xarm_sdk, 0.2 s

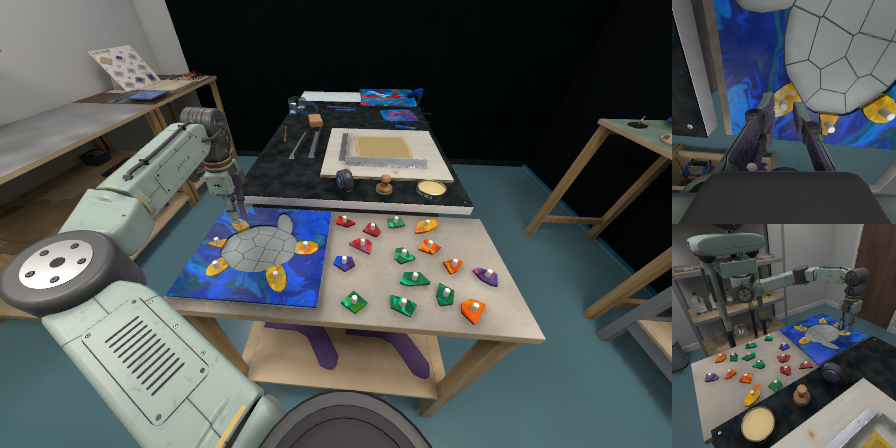R 740 331 61, 1 0 -100, -99 -11 0, 24. Base. Camera 239 7 495, 74 6 -67, 9 -100 0
arm.set_servo_cartesian([739.8, 331.0, 61.3, -179.7, -0.1, -83.7])
arm.set_gripper_position(168)
base.move(0.0, 0.0, 0.0)

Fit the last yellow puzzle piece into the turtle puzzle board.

arm.set_servo_cartesian([743.3, 303.3, 70.7, -179.7, -0.1, -83.7])
arm.set_gripper_position(187)
